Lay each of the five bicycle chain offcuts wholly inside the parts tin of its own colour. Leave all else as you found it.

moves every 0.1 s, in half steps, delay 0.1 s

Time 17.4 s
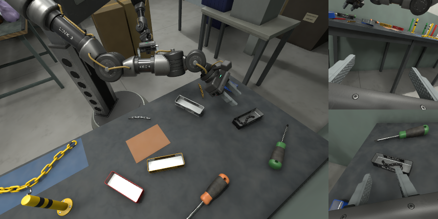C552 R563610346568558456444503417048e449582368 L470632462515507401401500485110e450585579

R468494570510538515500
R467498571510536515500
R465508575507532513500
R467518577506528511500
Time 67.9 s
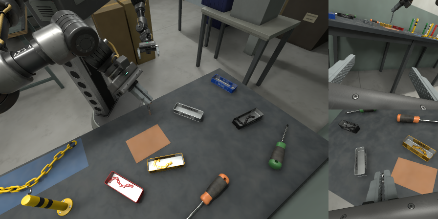C552 R485595332565570471459500409006e399550307 L470632462515507401401500485110e450585579

R554486525500476497500
R570484532500468494500
R578482538500464494500
R581486538500464494500
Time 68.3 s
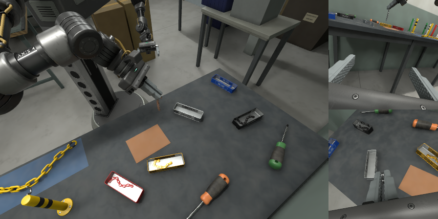C552 R496593338570569483476500403006e401552308 L470632462515507401401500485110e450585579

R577492536500466494500
R564508529500472494500
R548524522499476496500
R531540514500484497500
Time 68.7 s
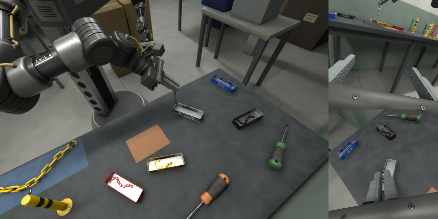C552 R511593344574567499498500400006e407557311 L470632462515507401401500485110e450585579

R521548507500492497500
R514554500
R514554494
R518554490500500500500
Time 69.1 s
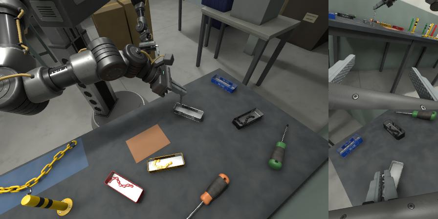C552 R515602345575566503504500400006e407563314 L470632462515507401401500485110e450585579

R523550486
R527546481
R530542481
R530536481
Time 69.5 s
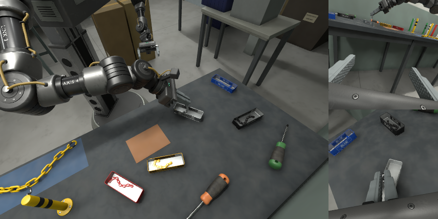C552 R520612342575566503504500400006e409567318 L470632462515507401401500485110e450585579

R527530484
R520522489
R513514493
hold
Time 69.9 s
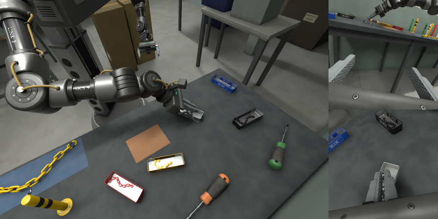C552 R525618340575566503504500400006e411569320 L470632462515507401401500485110e450585579

R501502499
hold
hold
R500500500500500500518
hold
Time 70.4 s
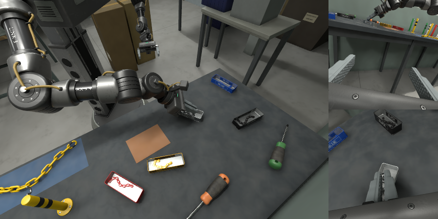C552 R526619339575566503504500400006e412569320 L470632462515507401401500485110e450585579

hold
hold
hold
hold
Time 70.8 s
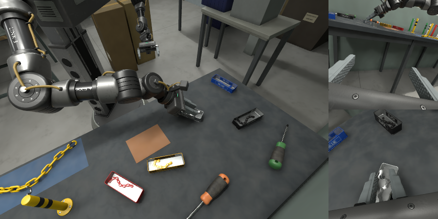C552 R526619339575566503504500400024e412569320 L470632462515507401401500485110e450585579

hold
hold
hold
R499482501500500500536
R497462500
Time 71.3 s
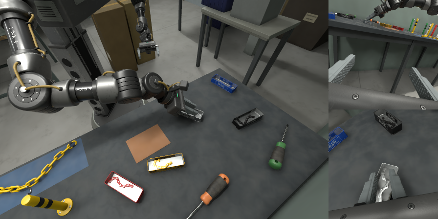C552 R526619339575566503504500400024e412569320 L470632462515507401401500485110e450585579

R492440503
R483426506
R470418513
R458418517
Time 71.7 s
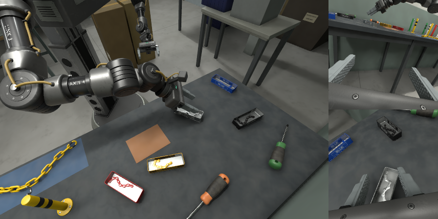C552 R523606340575566503504500400060e411563316 L470632462515507401401500485110e450585579

R446422523
R444424523
R449440520
R463454514
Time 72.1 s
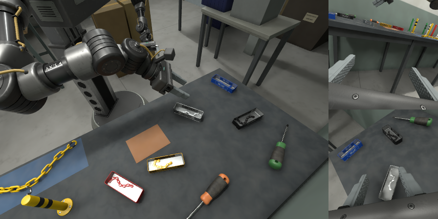C552 R513591344575566503504500400060e407555310 L470632462515507401401500485110e450585579

R480478509
hold
hold
hold
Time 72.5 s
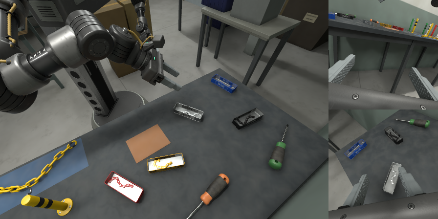C552 R509586346575566503504500400060e406553309 L470632462515507401401500485110e450585579

hold
hold
hold
hold
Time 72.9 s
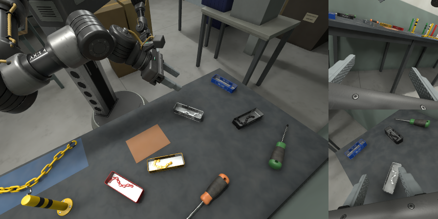C552 R509586346575566503504500400060e406553309 L470632462515507401401500485110e450585579

hold
hold
hold
hold
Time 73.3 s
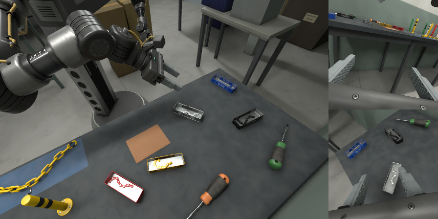C552 R509586346575566503504500400060e406553309 L470632462515507401401500485110e450585579

hold
hold
hold
hold
hold
hold
hold
R500498500
done
